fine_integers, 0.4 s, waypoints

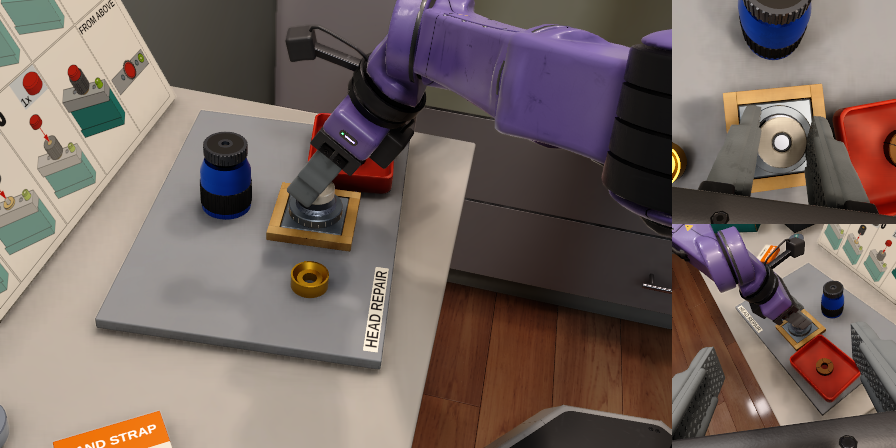R 381 -63 310, 43 75 -50, 87 -49 2, 94. L 514 131 67, 46 -12 -88, -25 -97 0, 35. Base. Camera 415 803 570, 8 -77 -64, -99 -16 6
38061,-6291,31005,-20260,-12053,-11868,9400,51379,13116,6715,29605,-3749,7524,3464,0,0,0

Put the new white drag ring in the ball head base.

38049,-6280,31009,-20258,-12055,-11869,9400,51389,13115,6003,29598,-3755,7538,2464,-20,0,1
